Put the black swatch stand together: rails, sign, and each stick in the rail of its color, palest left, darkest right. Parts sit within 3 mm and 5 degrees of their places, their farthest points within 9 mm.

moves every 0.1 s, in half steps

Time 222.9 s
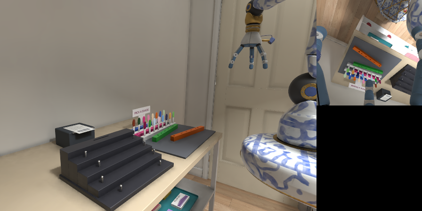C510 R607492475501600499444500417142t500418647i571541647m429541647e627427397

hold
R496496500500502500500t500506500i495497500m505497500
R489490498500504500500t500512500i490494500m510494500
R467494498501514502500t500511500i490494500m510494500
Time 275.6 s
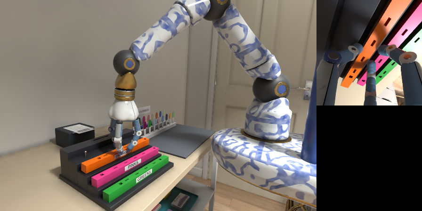C510 R474558392493600506580509440031t500478650i519516649m481516649e542448407

R511482494t500491497i509502498m491502498
R520490486t500492497m492501498
R527498481t500496499i504500499m496500499
R520510486t500499499i501499499m499499499
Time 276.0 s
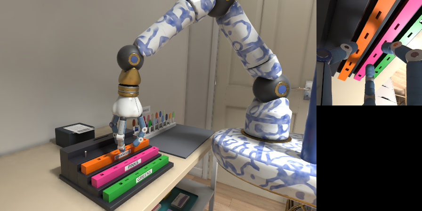C510 R477555389493600506580509440047t500469647i527517647m473517647e545446406

R509520495t500501500
R501524497i499499500m501499500
R502522499
R500512500i500499500
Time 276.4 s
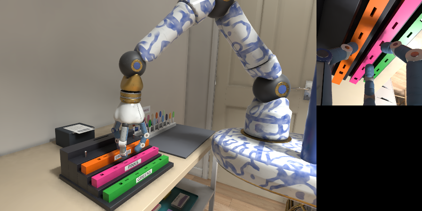C510 R479560388493600506580509440045t500470647i526516647m474516647e543447405

hold
Rm500499500
hold
Rt500497500i502501500m498501500
R501492502500502500500t500490500i507504500m493504500
R502480506500506500500t500482499i512507500m488507500
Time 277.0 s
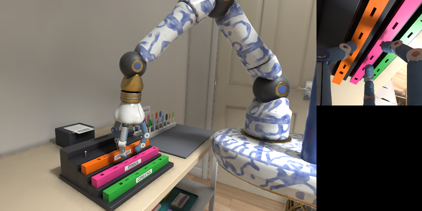C510 R478559388493600507579510440053t500465647i530517646m470517647e544447405

R505470526498522501500t500481499i515509500m485509500
R507470547498540501500t500485500i514508500m486508500
R509474563499554503500i510506500
R511478569500562504500t500497501
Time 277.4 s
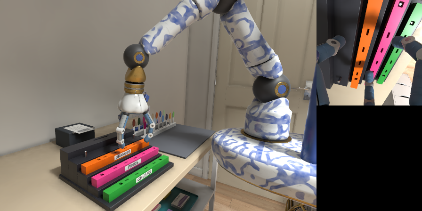C510 R481553399493599508557510418088t500447647i545526647m456526647e548443407

R512482572498564505500
R511486573498564505500
R511488573500564504500
R512490572500566506500e516490503
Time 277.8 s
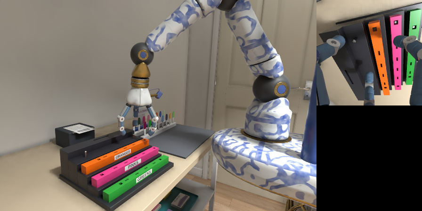C510 R484550414493599510512511401090t500447647i546526647m455526647e553440410

R512490572498566507500e516490503
R512490572498564507500
R511490575498564507500
R511490573498564507500
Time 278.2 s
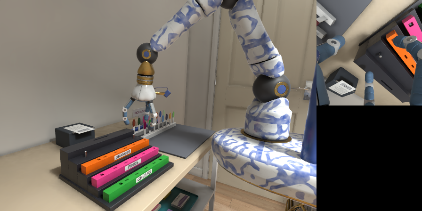C510 R487548429493599512464509407090t500447647i546526647m455526647e556438411

R512492572498564507500
R512494572499564509500
R511492573499564509500
R511492573499564509500
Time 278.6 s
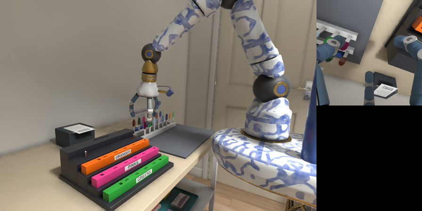C510 R490546445493599515425504434090t500447647i546526647m455526647e557437414

R512494572499564509500
R512494572499564509500
R512494572500564511500
R511494573500562511500
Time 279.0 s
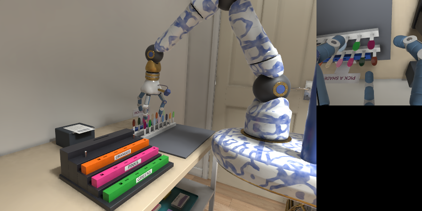C510 R493545460493598518403498475090t500447647i546526647m455526647e557438416

R511494573498562511500e489506506
R513494574498564511500e487508505
R512494572499564513500
R512494572499564513500
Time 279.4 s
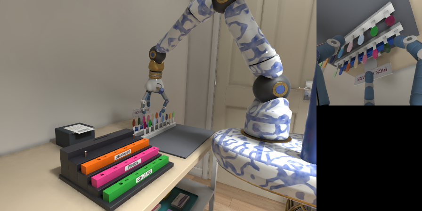C510 R496544475493598520403488522090t500447647i546527647m455526647e554439418

R512496572499562513500
R512498572499562513500
R511496573499562513500
R511496575499564513500
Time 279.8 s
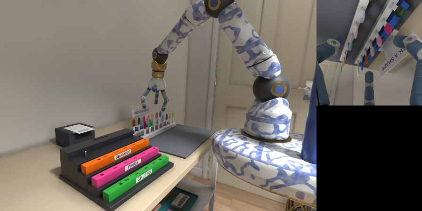C510 R499543491493597522425481563090t500447647i546527647m455526647e550442422

R512498572499564515500
R512498572499562515500
R512500572497562516500
R512500572497562516500
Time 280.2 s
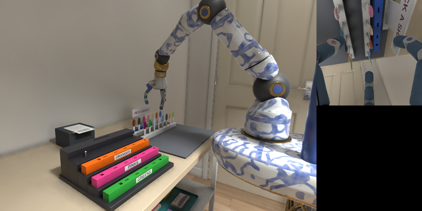C510 R502543506493597524464475590090t500447647i546527647m455526647e546446427

R512502572500562517500
R512504572500562517500e471532526
R512506572498562518500
R512508572498562518500
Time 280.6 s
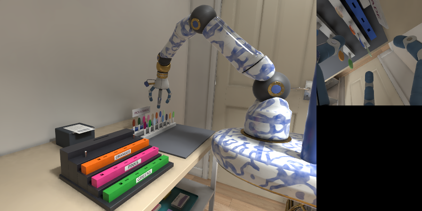C510 R506544521493596526511474596090t500447647i546527647m455526647e540453434

R512514572498562518500
R512522570498560518500
R510536560499552515500
R507546547501540513500
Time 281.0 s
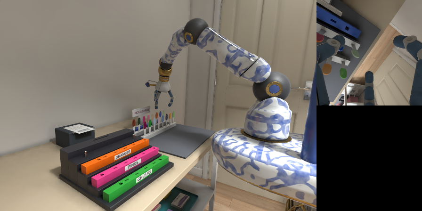C510 R508550535494596529551479583090t500447647i546527647m455526647e536462443

R504546526501522508500
R504536509
R500518500
R499506498
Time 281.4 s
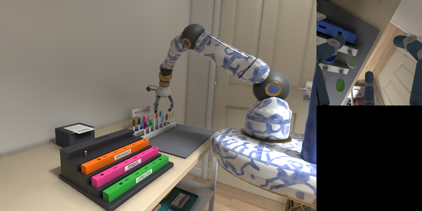C510 R509556537493595529557480580090t500447647i546527647m455526647e535466446

R500500500500500500500
hold
R502502499
R502514499
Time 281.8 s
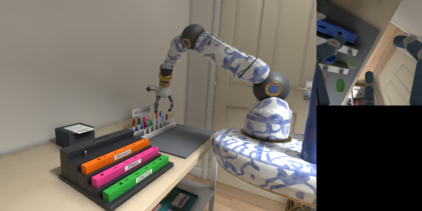C510 R509557537493595529557480580090t500447647i546527647m455526647e535466446

R502526499
R503540501
R500546500
R500540500
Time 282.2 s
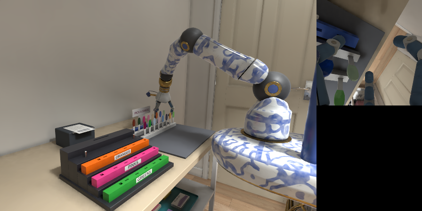C510 R509565537493595529557480580090t500447647i546527647m455526647e534469448

R502528499
R502514499
hold
hold
R503502507
